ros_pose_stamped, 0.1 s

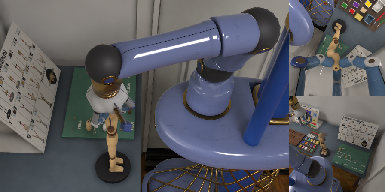R 367 218 435, 1 -32 -95, 100 0 1, 11, tips 0 -15 132, 11 6 132, -11 7 132. Base. Camera 315 808 1160, -4 -66 -75, -100 1 5
pose: {position: {x: 0.3668, y: 0.2177, z: 0.4348}, orientation: {x: 0.698, y: 0.698, z: -0.111, w: 0.120}}
gripper: {position: 0.0112}
thumb: {thumb_x: 0.0000, thumb_y: -0.0148, thumb_z: 0.1318}
index: {index_x: 0.0112, index_y: 0.0064, index_z: 0.1318}
middle: {middle_x: -0.0113, middle_y: 0.0067, middle_z: 0.1323}
base: {forward: 0.0000, left: 0.0000, turn_left: 0.000}

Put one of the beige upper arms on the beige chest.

pose: {position: {x: 0.3667, y: 0.2134, z: 0.4236}, orientation: {x: 0.698, y: 0.696, z: -0.111, w: 0.123}}
gripper: {position: 0.0000}
thumb: {thumb_x: 0.0000, thumb_y: -0.0078, thumb_z: 0.1274}
index: {index_x: 0.0022, index_y: 0.0014, index_z: 0.1256}
middle: {middle_x: -0.0013, middle_y: -0.0013, middle_z: 0.1233}
